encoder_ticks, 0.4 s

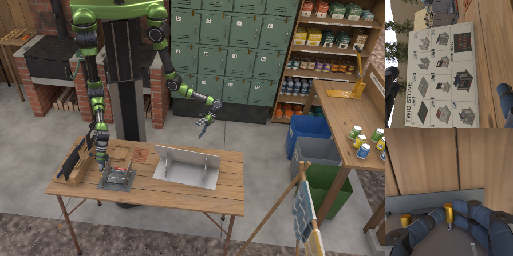R joints 3 -3 80 -21 -41 -146, 492 -262 56, 0 2 -100, -90 43 0, 8, tips 0 -12 145, 12 13 146, -12 13 146. L joints 59 11 64 32 -92 -119, 413 420 159, 53 -81 -24, -14 20 -97, 126, tips 0 75 145, 12 -74 147, -12 -74 147. Torso joints 827. Base. Camera 1963 -233 1565, -72 28 -64, 33 94 4
2077,2018,2957,1811,1578,392,8,0,-12,145,12,13,146,-12,13,146,2715,2172,2778,2411,999,690,126,0,75,145,12,-74,147,-12,-74,147,827,0,0,2048

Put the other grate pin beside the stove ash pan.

2077,2018,2957,1813,1578,390,11,0,-15,145,12,15,146,-12,15,146,2715,2172,2778,2411,999,690,126,0,75,145,12,-74,147,-12,-74,147,827,0,0,2048
